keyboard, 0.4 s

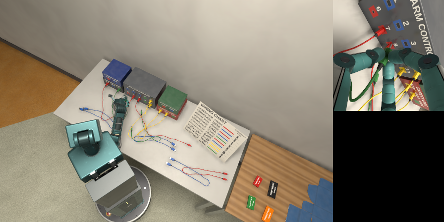R -203 1480 866, 30 61 73, 91 -41 -4, 9, tips 0 -15 153, 8 4 150, -13 7 152. Base. Camera 2449, 7 88 47, 100 -8 0

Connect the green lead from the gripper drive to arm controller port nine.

> d71 f45 s24 i2 e11 l1 x9 thumb 0 0 -1
